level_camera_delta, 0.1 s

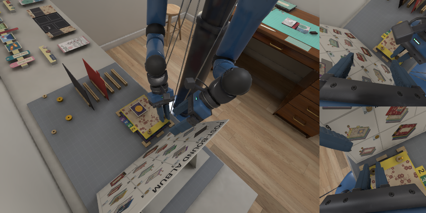R 67 578 343, 23 87 -44, -89 0 -46, 17. L 95 472 270, -63 77 -14, 19 32 93, 94. Base. Camera 670, 7 82 57, 100 -8 0

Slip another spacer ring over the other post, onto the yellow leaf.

R500505500500500500491 L500500500 B500500500
